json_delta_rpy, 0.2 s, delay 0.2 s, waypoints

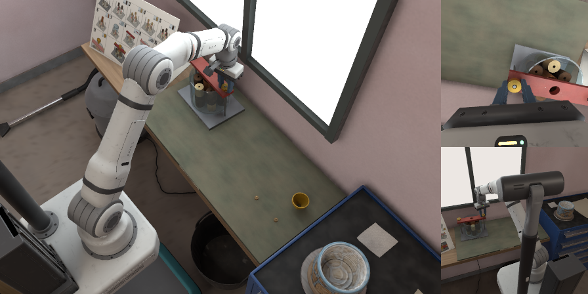R 658 156 193, 0 0 -100, -21 98 0, 27. Base. Camera 8 -555 1285, 36 41 -84, 75 -66 0

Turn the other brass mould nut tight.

{"arm": {"position": {"x": -0.2, "y": -0.1, "z": 0.4}, "rotation": {"roll": -0.5, "pitch": 0.1, "yaw": -47.8}, "grip": 0.12}, "base": {"forward": -0.4, "left": 0.0, "turn_left": 0.0}}
